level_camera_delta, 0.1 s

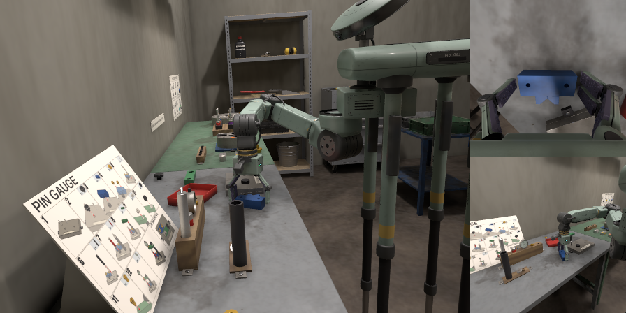R 22 423 1086, 0 100 -1, -91 0 42, 107. Base. Camera 446, -2 25 97, 100 7 0

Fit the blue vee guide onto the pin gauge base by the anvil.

R501506500500500500500 B500500500
